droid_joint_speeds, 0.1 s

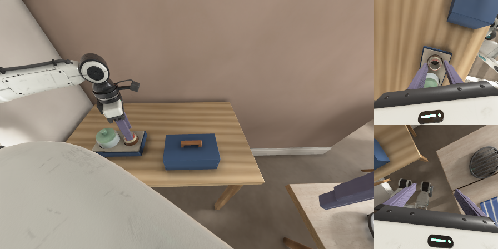R joints 111 60 -87 127 -68 100 -110, 330 -229 217, 0 0 -100, 0 -100 0, 128. L joints 80 99 -79 127 92 -90 -6, 297 423 99, 0 0 -100, -57 -82 0, 53. Torso joints 265. Base. Head 31 46. Camera 138 42 495, 59 36 -73, 52 -85 0

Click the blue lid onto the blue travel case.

[0.01, 0.00, 0.00, 0.01, 0.01, 0.00, 0.01, 0.00, 0.12, -0.56, 0.29, 0.14, 0.18, -0.35, 0.42, 0.65, 0.000, 0.000, 0.000, 0.00, 0.00, 0.00]
